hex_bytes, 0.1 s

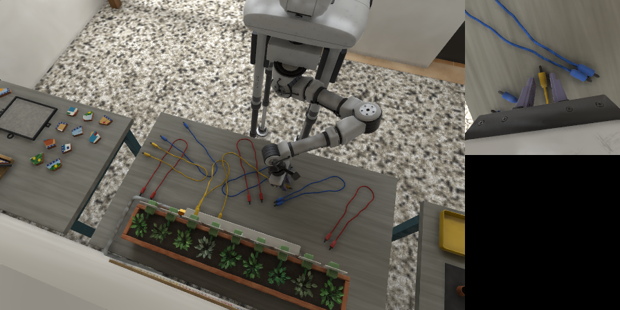R 195 1148 448, 35 92 -17, -42 0 -91, 29. Base. Camera 1169, -3 89 46, 100 3 0

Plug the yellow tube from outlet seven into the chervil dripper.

800800800800800800BB7800800800
